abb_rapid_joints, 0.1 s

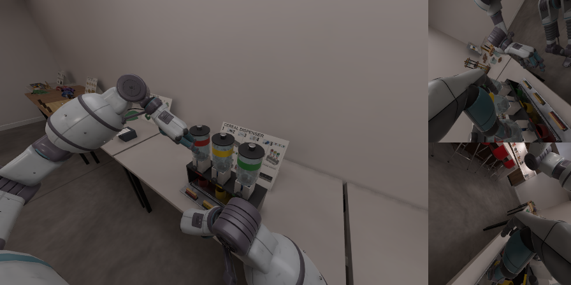R joints 49 13 -57 135 32 -89 -30, 415 175 163, 44 7 -90, -17 99 -1, 60, tips 21 3 153, 21 113 155, 9 54 92. L joints 55 67 -12 119 109 -82 -73, 572 314 366, 42 -12 -90, 26 97 -1, 60, tips 21 -3 153, 21 -112 155, 9 -54 92. Torso joints 485. Base. Camera 196 34 687, 76 33 -56, 39 -92 0
T_ROB_R: MoveAbsJ [49.2,13.0,-57.0,134.9,31.8,-89.1,-29.7], vmax, fine, tool0;
T_ROB_R: g_MoveTo 60.0;
T_ROB_R: Set_thumb [21.0,3.2,153.4];
T_ROB_R: Set_index [21.0,112.8,154.7];
T_ROB_R: Set_middle [8.6,54.5,92.4];
T_ROB_L: MoveAbsJ [54.7,67.4,-12.0,119.3,109.3,-81.7,-72.6], vmax, fine, tool0;
T_ROB_L: g_MoveTo 59.7;
T_ROB_L: Set_thumb [21.0,-3.2,153.2];
T_ROB_L: Set_index [20.9,-112.3,154.6];
T_ROB_L: Set_middle [8.7,-54.3,92.4];
Set_torso [484.6];
Set_base [0.0,0.0,0.0];

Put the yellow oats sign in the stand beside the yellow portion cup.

T_ROB_R: MoveAbsJ [49.2,13.0,-57.0,134.9,31.7,-89.2,-29.7], vmax, fine, tool0;
T_ROB_R: g_MoveTo 59.9;
T_ROB_R: Set_thumb [21.0,3.0,153.4];
T_ROB_R: Set_index [21.0,112.6,154.6];
T_ROB_R: Set_middle [8.6,54.5,92.5];
T_ROB_L: MoveAbsJ [47.5,72.4,-5.4,118.7,113.9,-81.0,-77.0], vmax, fine, tool0;
T_ROB_L: g_MoveTo 60.3;
T_ROB_L: Set_thumb [21.0,-3.3,153.2];
T_ROB_L: Set_index [20.9,-112.5,154.6];
T_ROB_L: Set_middle [8.7,-54.3,92.5];
Set_base [0.0,-0.1,0.0];
